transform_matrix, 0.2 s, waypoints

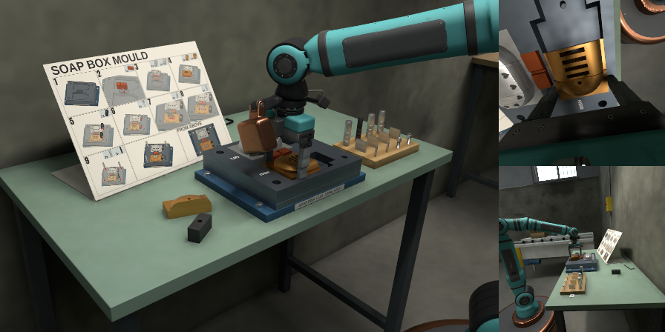R 519 187 897, 0 0 -100, -100 9 0, 92. Camera -72 929 1332, 62 -66 -42, -72 -69 3
matrix: -0.093 -0.996 0.002 0.519 -0.996 0.093 0.000 0.187 0.000 -0.002 -1.000 0.897; gripper: 0.092

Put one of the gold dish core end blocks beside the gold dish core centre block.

matrix: -0.095 -0.995 0.006 0.519 -0.995 0.095 -0.001 0.187 0.000 -0.006 -1.000 0.898; gripper: 0.082
